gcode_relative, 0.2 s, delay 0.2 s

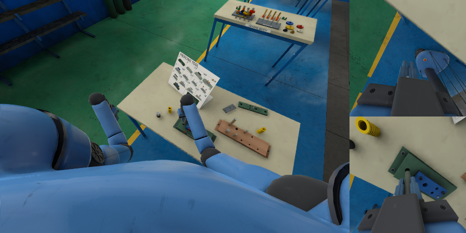R 485 4 118, 0 0 -100, 37 -93 0, 18. L 395 479 145, 0 0 -100, -2 -100 0, 5. Base. Camera 94 10 875, 46 8 -88, 16 -99 0

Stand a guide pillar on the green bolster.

T1 G91 G1 X-0.2 Y-0.7 Z-8.4 A0.0 B0.0 C0.0 S8.4
T2 G91 G1 X0.0 Y0.0 Z0.0 A0.0 B0.0 C0.0 S7.5
